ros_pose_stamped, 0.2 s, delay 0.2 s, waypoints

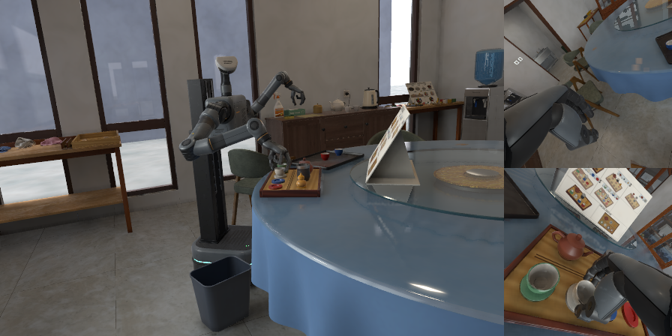R 456 -471 825, -1 0 -100, 99 -17 -1, 45, tips 17 15 124, 26 76 125, 6 76 125, -13 42 57. L 375 554 1046, -1 0 -100, -99 -11 1, 22, tips 17 -28 123, 25 -66 125, 6 -66 124, -13 -40 67. Base. Camera 820 -2041 1212, -29 93 -23, 96 29 -7
right_pose: {position: {x: 0.4563, y: -0.4709, z: 0.8250}, orientation: {x: -0.764, y: -0.645, z: 0.002, w: 0.001}}
right_gripper: {position: 0.0447}
right_thumb: {thumb_x: 0.0165, thumb_y: 0.0145, thumb_z: 0.1235}
right_index: {index_x: 0.0262, index_y: 0.0758, index_z: 0.1247}
right_middle: {middle_x: 0.0056, middle_y: 0.0755, middle_z: 0.1247}
right_ring: {ring_x: -0.0134, ring_y: 0.0418, ring_z: 0.0574}
left_pose: {position: {x: 0.3751, y: 0.5537, z: 1.0463}, orientation: {x: 0.746, y: -0.666, z: -0.002, w: 0.002}}
left_gripper: {position: 0.0221}
left_thumb: {thumb_x: 0.0170, thumb_y: -0.0275, thumb_z: 0.1235}
left_index: {index_x: 0.0252, index_y: -0.0660, index_z: 0.1247}
left_middle: {middle_x: 0.0056, middle_y: -0.0662, middle_z: 0.1244}
left_ring: {ring_x: -0.0131, ring_y: -0.0403, ring_z: 0.0666}
base: {forward: 0.0000, left: 0.0000, turn_left: 0.000}

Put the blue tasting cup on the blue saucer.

right_pose: {position: {x: 0.4561, y: -0.4710, z: 0.8252}, orientation: {x: -0.762, y: -0.647, z: 0.000, w: 0.001}}
right_gripper: {position: 0.0513}
right_thumb: {thumb_x: 0.0166, thumb_y: 0.0120, thumb_z: 0.1235}
right_index: {index_x: 0.0261, index_y: 0.0794, index_z: 0.1247}
right_middle: {middle_x: 0.0056, middle_y: 0.0795, middle_z: 0.1247}
right_ring: {ring_x: -0.0134, ring_y: 0.0407, ring_z: 0.0627}
left_pose: {position: {x: 0.3750, y: 0.5537, z: 1.0464}, orientation: {x: 0.746, y: -0.666, z: -0.002, w: 0.002}}
left_gripper: {position: 0.0225}
left_thumb: {thumb_x: 0.0170, thumb_y: -0.0268, thumb_z: 0.1233}
left_index: {index_x: 0.0253, index_y: -0.0660, index_z: 0.1247}
left_middle: {middle_x: 0.0056, middle_y: -0.0666, middle_z: 0.1241}
left_ring: {ring_x: -0.0133, ring_y: -0.0402, ring_z: 0.0667}
base: {forward: 0.0002, left: 0.0000, turn_left: 0.000}
